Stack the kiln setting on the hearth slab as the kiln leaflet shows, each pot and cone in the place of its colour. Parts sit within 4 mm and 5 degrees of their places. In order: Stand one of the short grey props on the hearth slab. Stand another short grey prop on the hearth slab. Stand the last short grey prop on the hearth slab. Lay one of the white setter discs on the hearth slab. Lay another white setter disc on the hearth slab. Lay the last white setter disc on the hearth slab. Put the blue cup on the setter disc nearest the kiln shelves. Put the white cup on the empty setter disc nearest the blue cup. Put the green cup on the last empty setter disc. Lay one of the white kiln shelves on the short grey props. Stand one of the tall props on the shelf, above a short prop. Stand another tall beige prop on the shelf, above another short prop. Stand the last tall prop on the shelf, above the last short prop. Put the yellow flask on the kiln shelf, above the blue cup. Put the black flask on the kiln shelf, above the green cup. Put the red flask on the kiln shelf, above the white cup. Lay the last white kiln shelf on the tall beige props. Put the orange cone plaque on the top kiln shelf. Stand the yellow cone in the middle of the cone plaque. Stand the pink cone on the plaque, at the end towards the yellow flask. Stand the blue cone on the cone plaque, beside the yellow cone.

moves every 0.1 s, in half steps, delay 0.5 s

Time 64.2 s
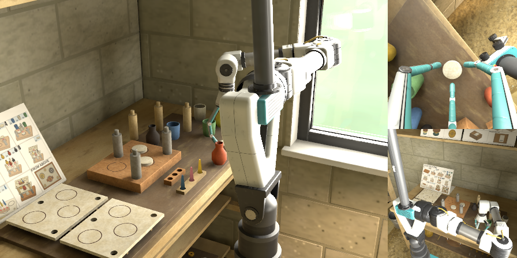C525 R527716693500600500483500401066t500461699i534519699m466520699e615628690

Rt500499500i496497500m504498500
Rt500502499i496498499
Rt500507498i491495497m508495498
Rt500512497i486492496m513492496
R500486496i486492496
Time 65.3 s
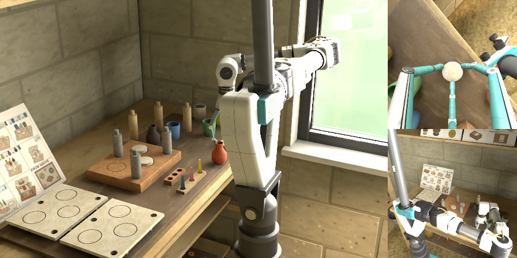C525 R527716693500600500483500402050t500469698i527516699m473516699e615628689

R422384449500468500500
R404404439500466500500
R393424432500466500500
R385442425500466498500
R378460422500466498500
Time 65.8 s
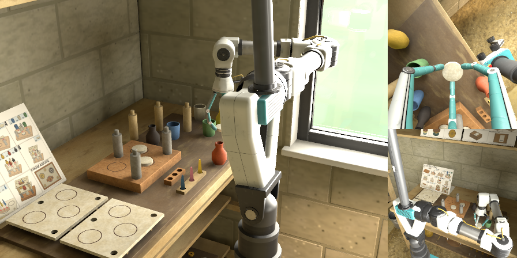C525 R522694690499600500495500400050t500469698i527516699m473516699e610629693

R374472418500468500500
R372482418500468500500
R372486418500468502500
R372490418500466502500e339490499
R372492418500466502500e348488490
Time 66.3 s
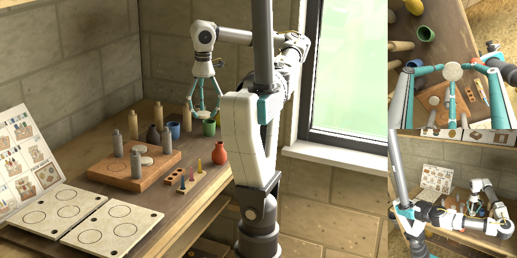C525 R501680677500600500518500402050t500469698i527516699m473516699e582627705

R374490418500466502500
R372494418500466502500
R372498418500466502500
R374510418500466502500
R376524420500468502500
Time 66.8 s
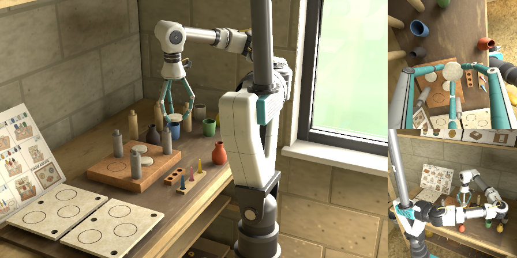C525 R475677662500600500540500408050t500469698i527516699m473516699e547625707

R383544425500468502500
R391566430500468502500
R409588442500468502500
R430608454500470502500
R454610469500476502500
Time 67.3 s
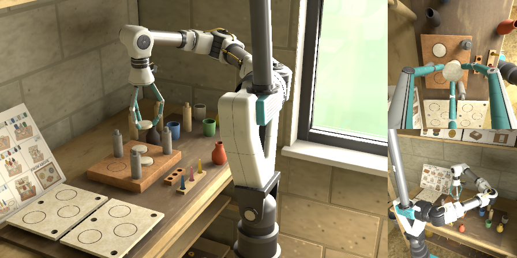C525 R450678646500600500560500420050t500469698i527516699m473516699e518624699

R476598483
R491570491
R497538494
hold
hold
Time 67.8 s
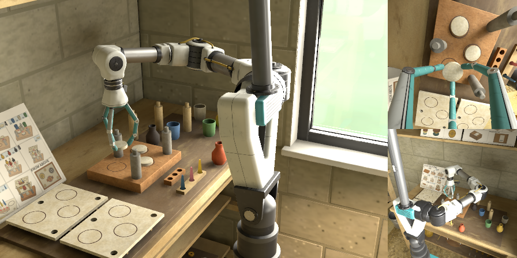C525 R432695635501600500575500434050t500469698i527516699m473516699e501632690

hold
R502498498t500509498i487491496m514492496
hold
R502498498
hold
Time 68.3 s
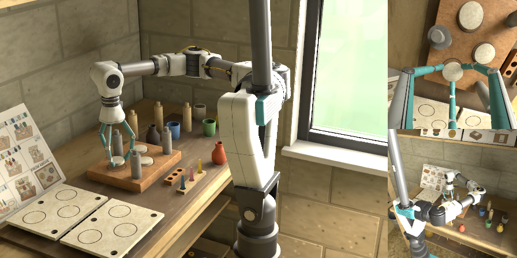C525 R430705634500600500577500436050t500469698i527516699m473516699e500636689

hold
R502508498e504500504
R500518500
R500524500
R500522500498500500500
R500514498
hold
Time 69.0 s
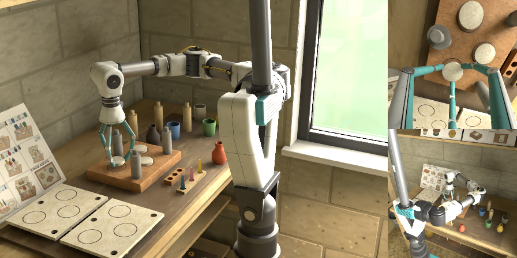C525 R431705635500600500577500436050t500469698i527515699m473516699e501636689

hold
hold
R502500498t500505500i493496499m506496499
Rt500499500i499500500m500500501
Ri501500500m499501500
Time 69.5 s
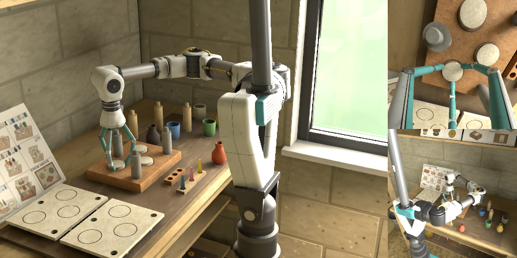C525 R430709635500600499577500436050t500469698i527515699m473516699e501637689

Rt500499500i502501500m499501500
Rt500498500i502501500m499501500
Rt500497500i503502500m498501500
Rt500495500i506504501m494503500
Ri507505501m493504500
Ri508505501m493504500
Ri508505501m497502500
Rt500499500i508505501m501500500
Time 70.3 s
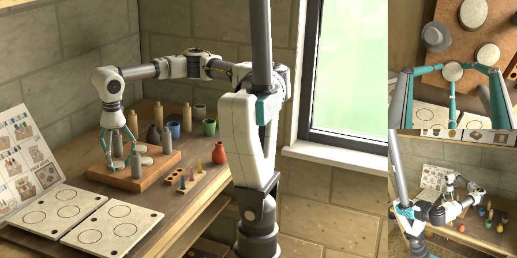C525 R431709635500600499577500436055t500465699i529516699m471517699e501638689

hold
Ri507504501
hold
Rt500500501i506504502
hold
R502496498
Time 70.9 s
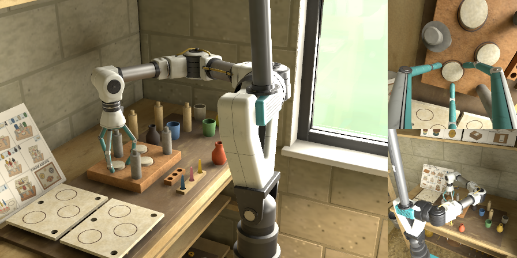C525 R430709635500600499577500436066t500461699i534520699m466520699e501638689

R502478498i505503501
R502452500
R505414505i499500500
R510386513i496498499
R522372530i495497499
R532372549
R547388571
R557410592
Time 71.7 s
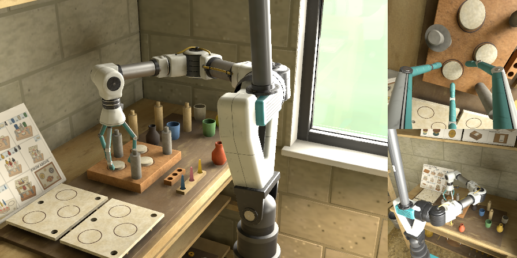C525 R431703635500600499577500436070t500461700i539523700m466520699e501635690

R567440609
R574464618
R577488622
R577504624e618506543
R577516624e619506536
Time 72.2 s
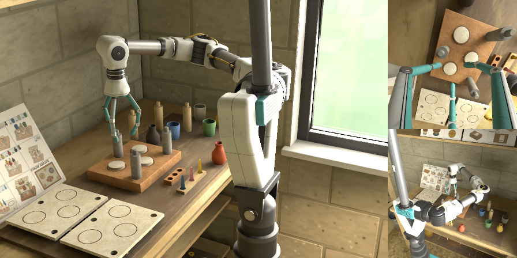C525 R437681646499600499577500436066t500461700i534520699m466520699e510625695

R577524624e614508529
R577528624e611518523
R577532622502500500500e609520518
R575536622e604518512
R574542620
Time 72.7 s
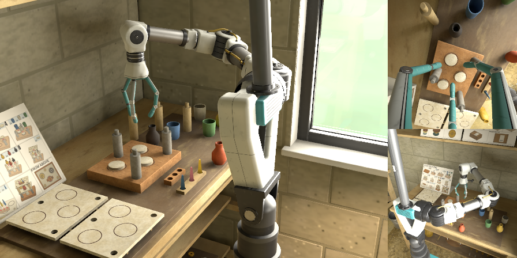C525 R451678670499600499577500436066t500461700i534520699m466520699e532625704

R570552613
R564562601
R549566575
R532560549
R517542522
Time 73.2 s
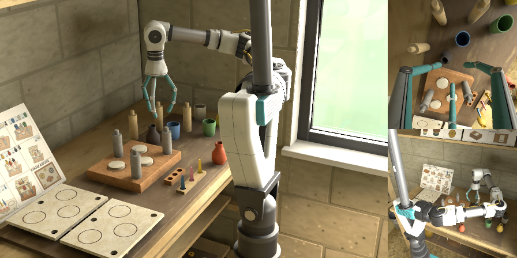C525 R466685695500600499577500436066t500461700i534520699m466520699e553628708

R507522507502500500500
hold
hold
hold
hold
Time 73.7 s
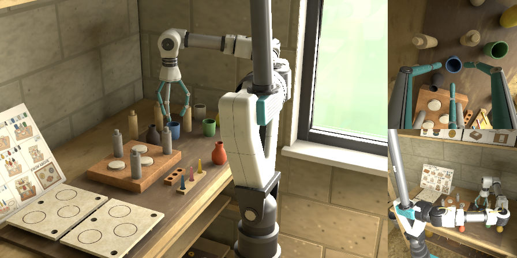C525 R475697710500600499577500436066t500461700i534520699m466520699e564631708

hold
R502510496
R502526496
R504540496
R502546496
R502540496
R500530496t500503500i498499500m502498500
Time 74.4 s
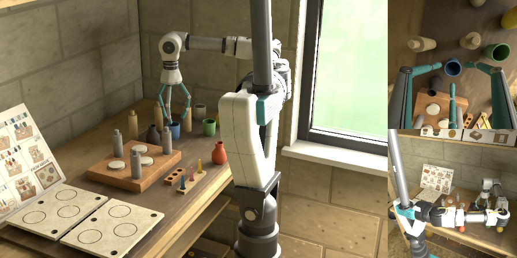C525 R475698710500600500577500436066t500461700i534520699m466520699e565632708

R502518498t500505500i496497500m504497500
R502510498t500506500i496497500
Rt500506500i496497500m504498500
Rt500506500i495498500m504498500
Rt500506500i495498500m504498500
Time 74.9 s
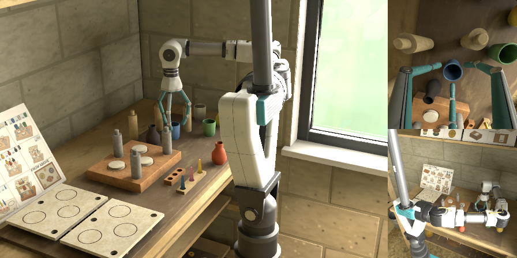C525 R476707710500600500577500436065t500462700i534520699m466520699e565634708

Rt500501500i495498500m504498500
Ri500499500m504498500
Rm504498500
Rt500507498i495497498m503498499
Rt500511497i488494497m508495498
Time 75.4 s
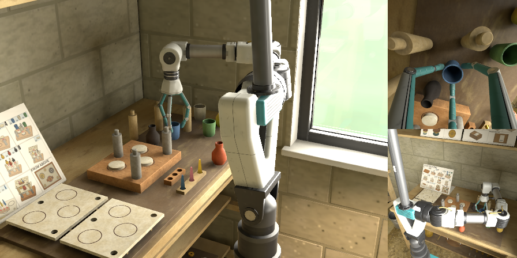C525 R476708710500600500577500436049t500471700i527516700m472516699e565634708

R500486496t500514496i484491495m513492496
R499466494t500512497i485490496
R494436487m514492496
R487408477t500511498
R477390460e468470502
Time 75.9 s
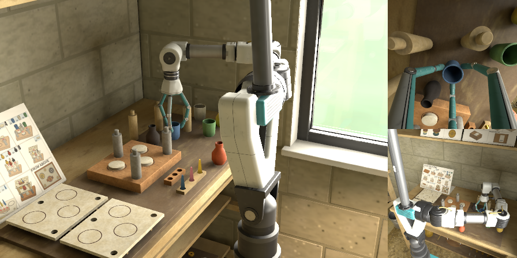C525 R476708710500600500577500436047t500472699i526516699m474515699e565634708

R467386441
R457394422
R447406408
R442420396
R437432389
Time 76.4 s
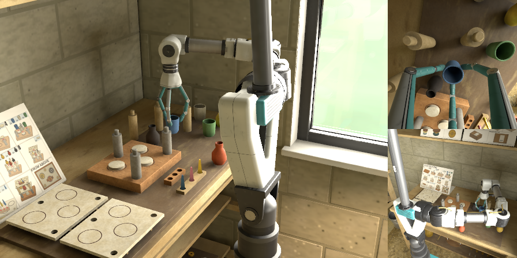C525 R474697708500600500577500436045t500473699i526516699m475515699e563632708

R434444383
R432454381e397476482
R430462379
R430466379
R429470375e397468466
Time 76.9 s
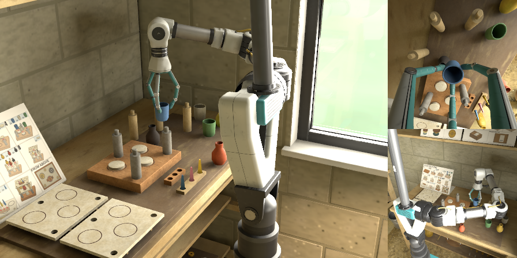C525 R464679691500600500577500436045t500473699i526516699m475515699e549626708

R429476375e399462459
R429486375e402462455
R429500377
R434524383
R439550390i486489496
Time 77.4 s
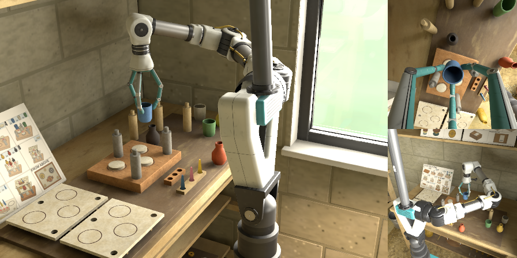C525 R450671668500600500577500436045t500473699i526516699m475515699e528621703

R449576407
R462596430
R474600453
R487588473
R494562487
